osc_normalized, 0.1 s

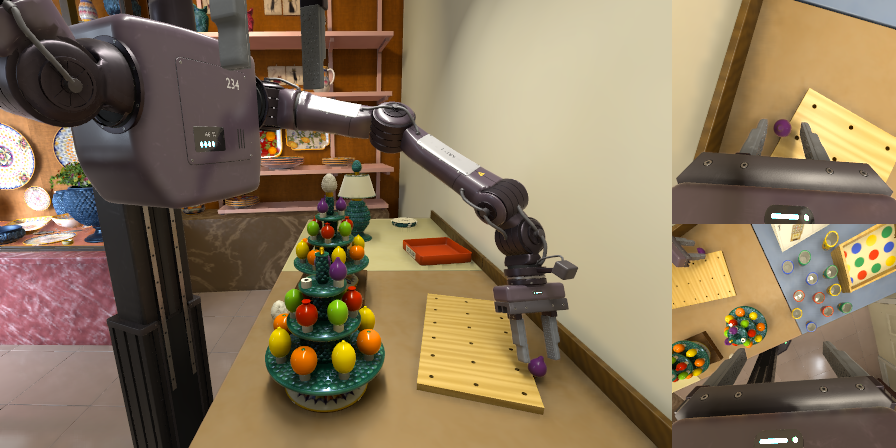R 394 -205 1352, 0 0 -100, 0 -100 0, 110. L 675 140 913, 21 -35 -91, -86 -52 0, 47. Base. Camera 562 -474 1290, -39 89 -25, 92 40 -2

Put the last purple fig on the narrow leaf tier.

[0.000, 0.000, 0.000, 0.000, 0.000, 0.000, -1.00, 0.000, 0.002, -0.043, 0.000, 0.000, 0.000, 0.15, 0.000, 0.000, 0.000]
